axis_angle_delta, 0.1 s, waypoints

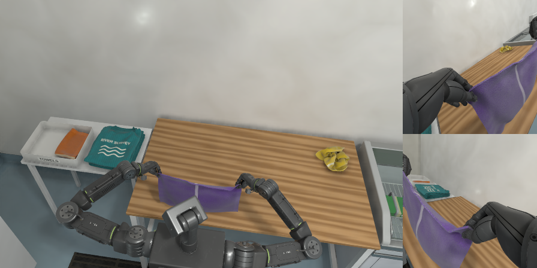R 461 -196 320, 5 47 -88, 92 33 22, 0, tips 12 30 105, 18 43 106, 3 40 106, -11 38 102, -23 40 92. L 463 195 320, 6 -44 -90, -91 35 -23, 0, tips 13 -35 106, 18 -46 106, 4 -44 107, -10 -38 102, -23 -40 92. Base. Camera -504 -102 1651, 69 7 -72, 13 -99 3

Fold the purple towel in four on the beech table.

right position: 0.2 -0.2 -0.3; rotation: -0.99 0.14 -0.04 1.1; thumb: 0.5 3.5 -1.8; index: -0.2 -2.0 -1.0; middle: 0.1 -1.1 -0.6; ring: 0.0 0.0 0.0; little: 0.0 0.1 0.0
left position: 0.2 0.1 -0.3; rotation: -0.48 0.81 0.34 1.2; thumb: 0.4 -3.7 -2.0; index: -0.3 2.2 -1.1; middle: 0.0 1.4 -0.8; ring: 0.0 0.0 0.0; little: 0.0 0.0 0.0
base: 0.0 0.0 0.0
